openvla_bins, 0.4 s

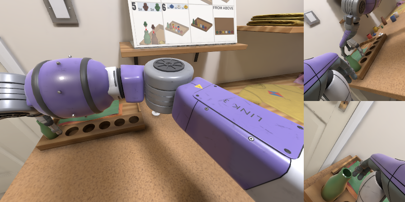R -337 75 386, -7 73 68, -52 -61 60, 75, tips 15 2 124, 24 92 126, 6 92 125, -10 40 66. L -455 179 216, 16 58 80, -44 77 -47, 51, tips 15 -14 124, 21 -80 125, 4 -80 125, -13 -81 122. Base. Head -17 36. Camera 369, 0 -81 -59

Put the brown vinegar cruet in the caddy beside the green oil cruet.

178 106 125 131 137 137 223 128 124 128 128 132 128 128 132 128 128 128 128 128 128 128 128 128 128 136 128 128 128 128 128 128 128 128 128 128 128 128 128 128 128 128 128
